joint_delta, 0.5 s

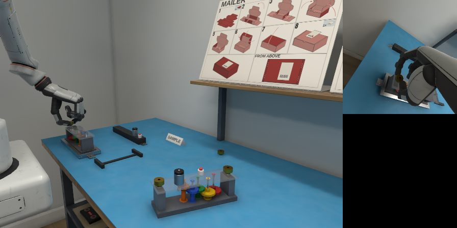R joints -68 27 112 -72 56 106, 395 458 76, 4 0 -100, 98 -18 4, 0, tips 11 52 155, 38 80 157, 9 63 98, -14 59 88, -31 58 79. Torso joints 528. Base. Camera 93 -605 361, 61 76 -23, 78 -62 -1

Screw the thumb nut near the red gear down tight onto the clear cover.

R500501500500500500500t514503496i489497496m500500500r500500500l500500500 B500500500
